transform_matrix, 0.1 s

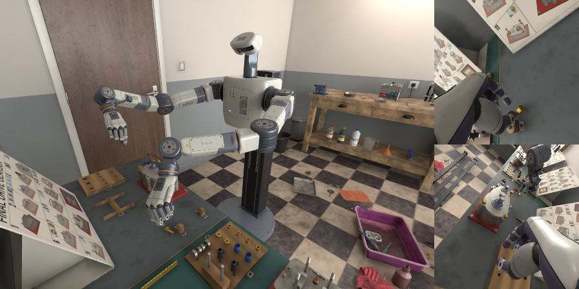R 679 -214 1003, 0 0 -100, 5 100 0, 10, tips 15 29 124, 15 65 125, 6 44 74, -10 41 66, -21 39 59. L 745 239 898, -10 24 -97, -93 -38 0, 5, tips 16 -32 123, 17 -60 123, 6 -44 73, -10 -40 65, -22 -40 59. Base. Camera 972 697 1379, -64 -65 -41, -72 70 1
right matrix: -0.998 0.055 0.000 0.679 0.055 0.998 0.003 -0.214 0.000 0.003 -1.000 1.003; gripper: 0.010; thumb: 0.015 0.029 0.124; index: 0.015 0.065 0.125; middle: 0.006 0.044 0.074; ring: -0.010 0.041 0.066; little: -0.021 0.039 0.059
left matrix: 0.364 -0.926 -0.095 0.745 -0.895 -0.376 0.238 0.239 -0.256 -0.002 -0.967 0.898; gripper: 0.005; thumb: 0.016 -0.032 0.123; index: 0.017 -0.060 0.123; middle: 0.006 -0.044 0.073; ring: -0.010 -0.040 0.065; little: -0.022 -0.040 0.059
base: 0.000 0.000 0.000

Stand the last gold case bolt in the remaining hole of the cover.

right matrix: -0.998 0.055 0.000 0.679 0.055 0.998 0.004 -0.214 0.000 0.004 -1.000 1.003; index: 0.015 0.064 0.125; ring: -0.010 0.041 0.065
left matrix: 0.365 -0.926 -0.094 0.745 -0.895 -0.377 0.238 0.238 -0.256 -0.003 -0.967 0.898; thumb: 0.016 -0.031 0.123; index: 0.016 -0.063 0.124; middle: 0.007 -0.044 0.074; little: -0.021 -0.039 0.059
